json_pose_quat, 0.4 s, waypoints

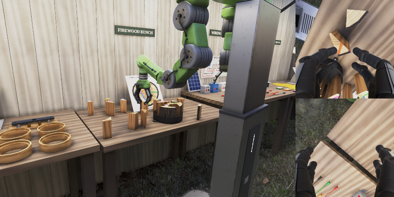R 276 -569 252, 0 0 -100, 81 58 0, 126, tips 18 -74 147, 18 74 147, -18 74 147, -18 -74 147. L 461 131 166, 1 -1 -100, 92 40 0, 32, tips 19 24 146, 18 -24 147, -18 -24 147, -18 24 147. Base. Camera -432 888 484, 72 -65 -25, -66 -75 2
{"right": {"position": [0.276, -0.569, 0.252], "rotation": [0.003, -0.457, -0.889, -0.001], "gripper": 0.126, "thumb": [0.018, -0.074, 0.147], "index": [0.018, 0.074, 0.147], "middle": [-0.018, 0.074, 0.147], "ring": [-0.018, -0.074, 0.147]}, "left": {"position": [0.461, 0.131, 0.166], "rotation": [0.005, 0.549, 0.836, -0.001], "gripper": 0.032, "thumb": [0.019, 0.024, 0.146], "index": [0.018, -0.024, 0.147], "middle": [-0.018, -0.024, 0.147], "ring": [-0.018, 0.024, 0.147]}, "base": [0.000, 0.000, 0.000]}

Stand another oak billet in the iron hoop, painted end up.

{"left": {"position": [0.461, 0.288, 0.166], "rotation": [0.000, 0.567, 0.824, 0.002], "gripper": 0.031, "thumb": [0.018, 0.024, 0.147], "index": [0.018, -0.023, 0.147]}}
